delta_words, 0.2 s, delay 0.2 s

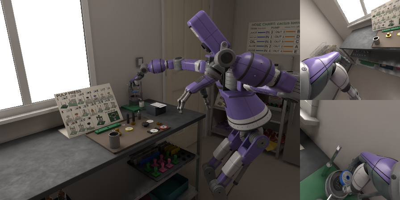R -151 460 1821, 0 100 0, -84 0 54, 42, tips 14 13 124, 23 70 125, 6 69 126, -10 42 60. L 169 289 816, 0 100 0, 99 0 11, 96, tips 15 12 123, 21 -106 124, 4 -106 125, -13 -107 122. Base. Camera 611, -1 29 96, 100 3 0

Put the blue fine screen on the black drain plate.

R down 29 near 1 close 15t501507499i500497499m500497499r500499500 B500500500
